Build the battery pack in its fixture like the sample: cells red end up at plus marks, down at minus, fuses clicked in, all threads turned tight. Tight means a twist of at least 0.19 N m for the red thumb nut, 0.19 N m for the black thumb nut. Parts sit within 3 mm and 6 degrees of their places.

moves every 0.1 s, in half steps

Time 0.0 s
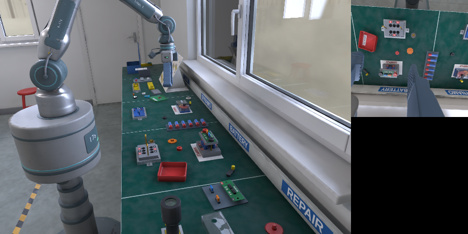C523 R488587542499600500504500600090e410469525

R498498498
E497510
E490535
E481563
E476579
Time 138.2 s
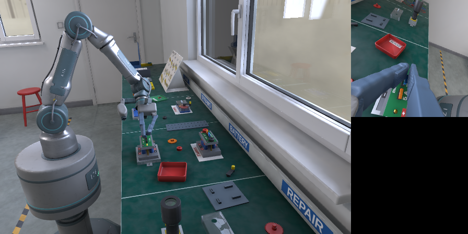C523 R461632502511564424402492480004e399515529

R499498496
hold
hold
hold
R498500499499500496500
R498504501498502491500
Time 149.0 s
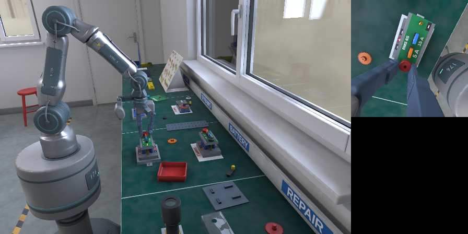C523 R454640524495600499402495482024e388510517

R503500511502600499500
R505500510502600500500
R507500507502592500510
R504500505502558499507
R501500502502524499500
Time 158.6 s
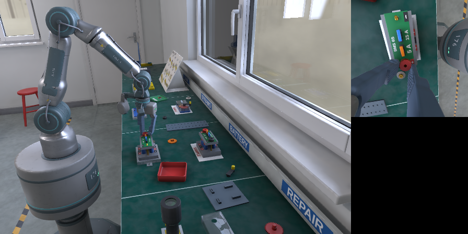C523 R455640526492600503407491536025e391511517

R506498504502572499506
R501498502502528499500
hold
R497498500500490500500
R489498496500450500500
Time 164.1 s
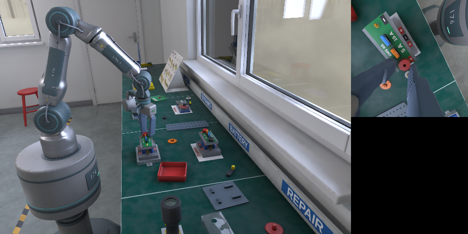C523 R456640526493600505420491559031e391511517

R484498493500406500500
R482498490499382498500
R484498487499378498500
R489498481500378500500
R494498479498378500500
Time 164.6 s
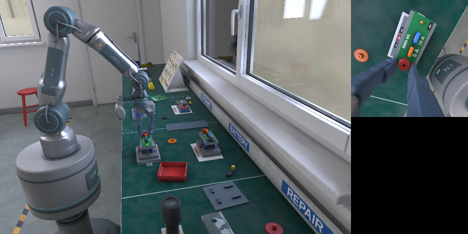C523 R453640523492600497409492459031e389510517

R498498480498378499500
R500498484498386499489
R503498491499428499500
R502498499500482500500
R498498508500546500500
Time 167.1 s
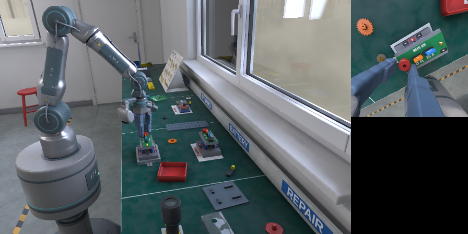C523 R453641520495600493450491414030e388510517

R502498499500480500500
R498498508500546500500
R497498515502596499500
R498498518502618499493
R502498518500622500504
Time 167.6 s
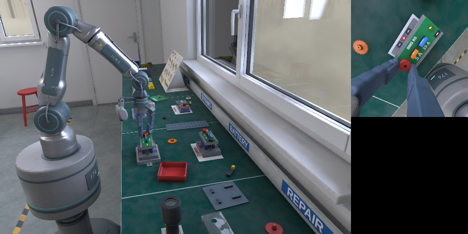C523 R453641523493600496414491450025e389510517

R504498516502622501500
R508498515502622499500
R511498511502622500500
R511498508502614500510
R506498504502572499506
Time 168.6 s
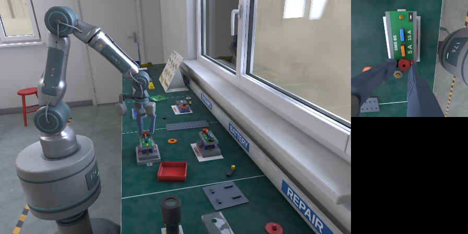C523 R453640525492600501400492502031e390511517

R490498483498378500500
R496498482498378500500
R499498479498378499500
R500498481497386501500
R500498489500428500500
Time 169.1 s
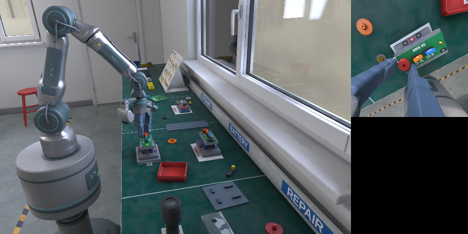C523 R453641520495600493450491414031e388510517

R500498497500472500500
R499498498
hold
R497496499500502500489
R499498503
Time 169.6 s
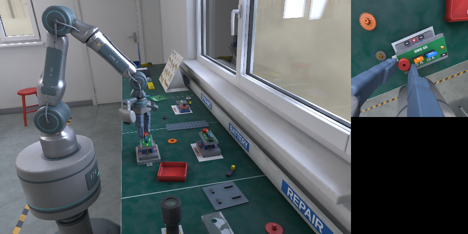C523 R453641520495600492454491412030e387510517

R500498504500508500500
R498498510500550500500
R497498515502594499500
R500498517502618499494
R501498517501622499500
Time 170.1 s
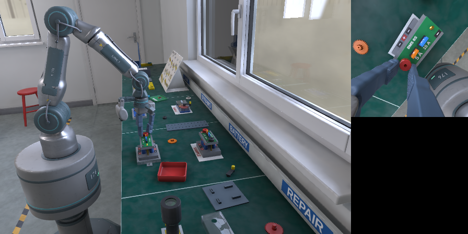C523 R453641523492600496409491461025e389511517

R506498515502622501500
R509498513502622501500
R511498511502622500500
R511498508502614500510
R506498504502572499506
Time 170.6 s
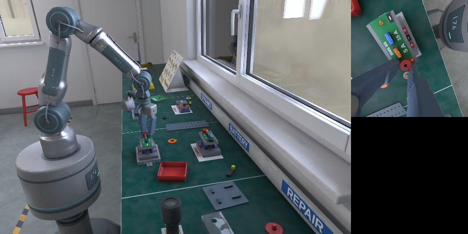C523 R456641526493600505421491560025e391511517

R499498503500528500500
hold
R497498500500490500500
R490498495500450500500
R484498493500406500500
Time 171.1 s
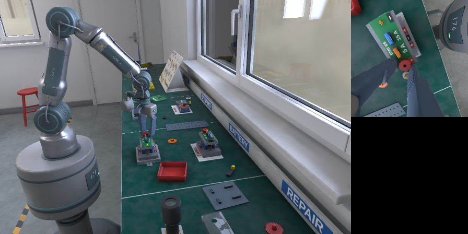C523 R455641526492600504411491544031e391511517

R482498490499382498500
R484498487499378498500
R489496481498378500500
R494498479498378500500
R498498480498378499500
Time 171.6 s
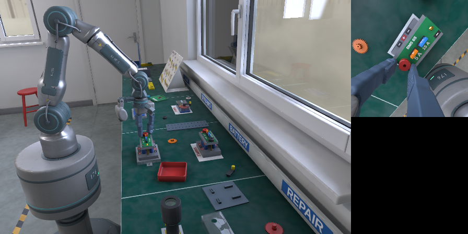C523 R452641522493600495421492440031e389510517

R501498482498386499489
R503498491499428501500
R502498499500480500500
R498498508500546500500
R497498515500596500500
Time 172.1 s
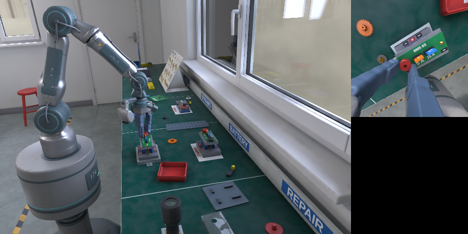C523 R453641521494600494434491425025e388510517

R498498518500618500493
R502498518501622499504
R505498516503622499500
R508498515502622499500
R511498511502622500500
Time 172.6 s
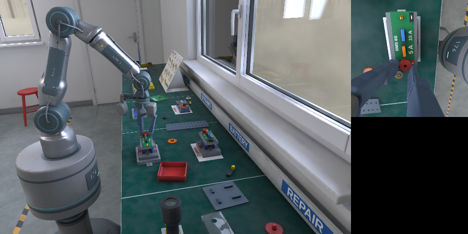C523 R455641526491600502404491526025e391511517

R511498508502614500510
R506498504502572499506
R501496502500518500500
R490496498500454500500
R482498494499406498500
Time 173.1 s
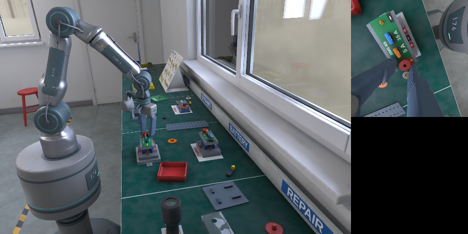C523 R456641526492600505415491553031e391511517

R481498488499382498500
R484498487500378500500
R490498483498378500500
R494498479498378500500
R498498480498378499500
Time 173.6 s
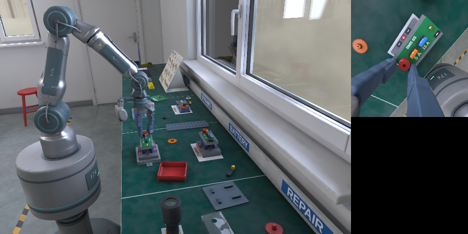C523 R452641522493600496414492449031e389510517

R501498482498386499489
R503498491500428500500
R502498499500480500500
R499498507500546500500
R497498515500596500500
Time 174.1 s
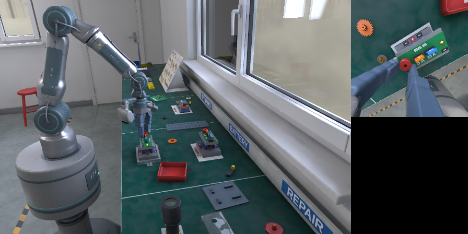C523 R453641521495600493442492419025e388510517

R498498518500618500494
R502498518500622500500
R505498516503622499500
R509498513502622499500
R511498511502622500500
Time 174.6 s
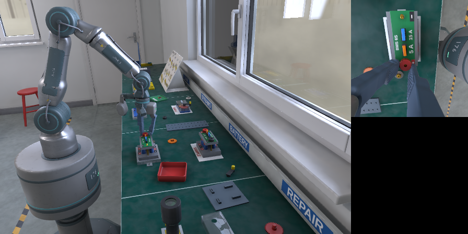C523 R454641525492600501401492515025e391511517

R511498508502614500510
R506498504502572499506
R499498503500528500500
R498496501500504500500
R497498500500490500500
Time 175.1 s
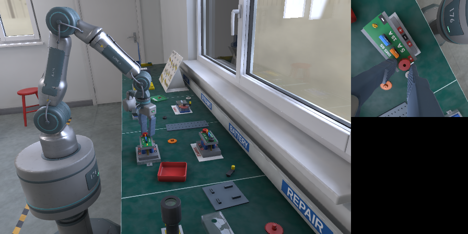C523 R456641527493600505424492564031e391511517

R490498495500450500500
R484498493500406500500
R481496488500382500500
R484498485500378500500
R490498483498378500500
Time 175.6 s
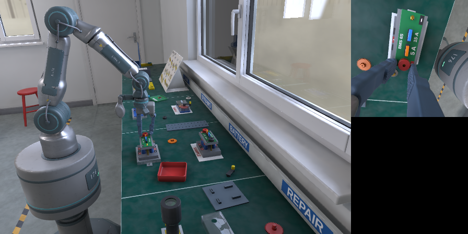C523 R453641524491600499402491480031e390511517

R496498482498378500500
R498498480498378499500
R500498481498386499500
R501498487499428499500
R501498494500472500500
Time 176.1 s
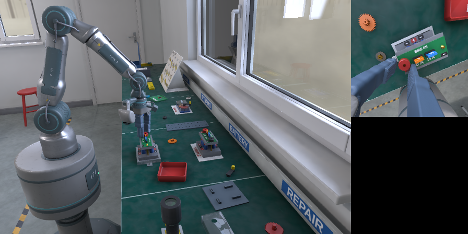C523 R453641520496600492453491412031e387510517

hold
hold
R499498503500502500490
R498498505500510500500
R498498510500550500500
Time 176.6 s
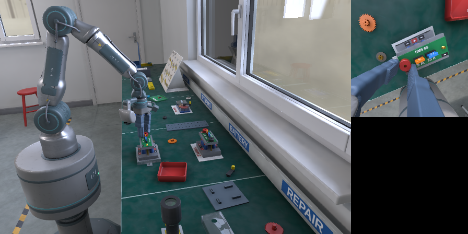C523 R453641520495600493448491415025e388510517

R497498515502594499500
R499498518502618499500
R501496517500622500493
R505496516502622501504
R508496515502622499500
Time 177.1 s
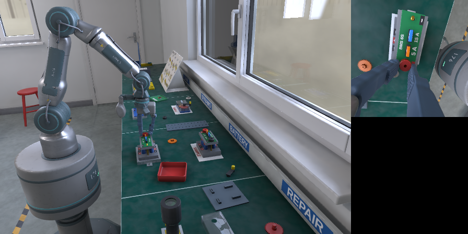C523 R454641525491600500400491504025e390511517

R511496511502622500500
R513496508502614500510
R509496505500572500506
R501498502500526500500
hold
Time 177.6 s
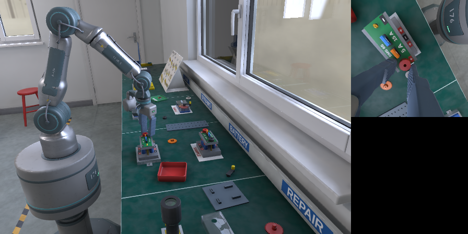C523 R456641527493600505424491564031e391511517

hold
hold
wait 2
R496478501
R497458503
R497438505499502498500
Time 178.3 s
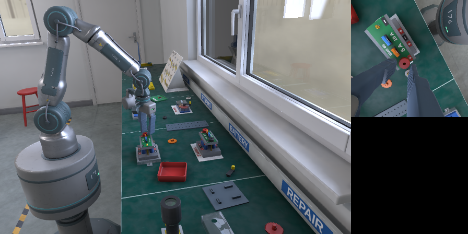C523 R456637527493600506423491564031e388510516

R500436513500506500500
R509456550500520500500
R519484589497534500500
R524506615497542500500
R525514622499546499503
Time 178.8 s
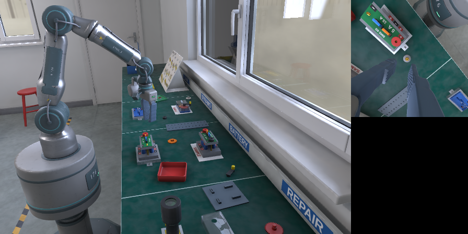C523 R460629543495600504439493579031e387510521

R524518622500548500500
R526518623500548500500
R527518625501548498500
R527518624501548498500
R524518623503548499500
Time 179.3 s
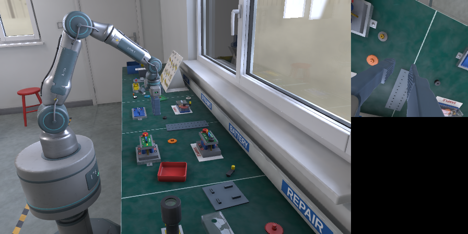C523 R466634575497600503478496597034e398516535

R526518623502548498500
R526518622503548496500
R527518621502548498503
R525520621502548498500
R525526614502544498500
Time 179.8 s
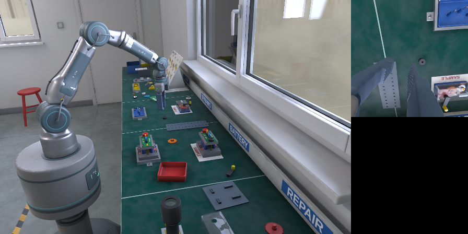C523 R474639607500600503521497598037e408528553

R517546584503532497500
R511562549504520499500
R505560519502510499500
R502544506
R497522499
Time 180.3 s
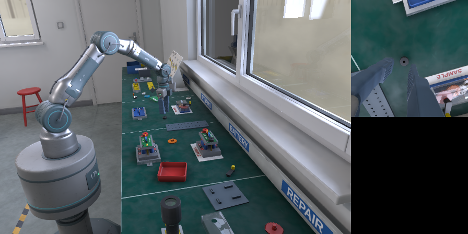C523 R476652620501600503538497592037e415538563

hold
R499498498
hold
R499500498
R504512498502500499500
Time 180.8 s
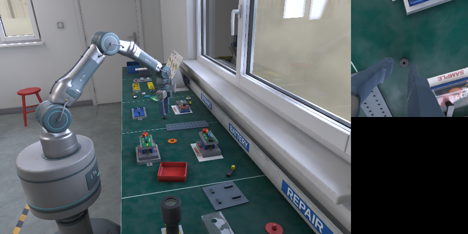C523 R476654620501600503538496592037e415538563

R506526498
R504534498
R502530499
R498518496
R497506493
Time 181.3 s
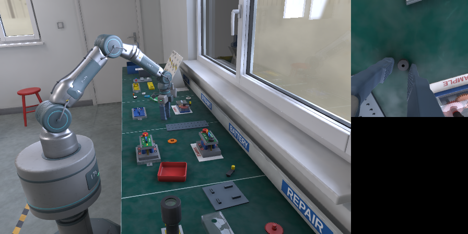C523 R477661620501600504538496592037e418542565

R495500493
hold
R497498497
R497498497500500500477
hold
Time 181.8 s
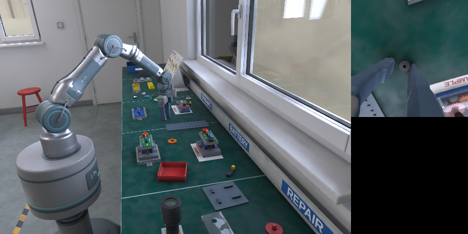C523 R477661619502600504538495592027e417541565

hold
hold
hold
hold
R497478499
R498454494
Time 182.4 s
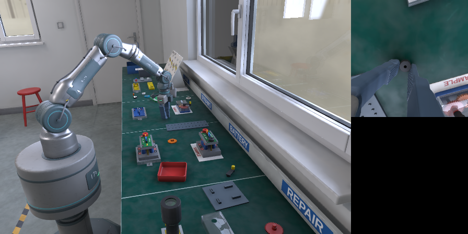C523 R477659619501600504538496592024e417541564

R498432479
R495426457500502500500
R491436421500506500500
R489452392499508498500
R489464374499508498500
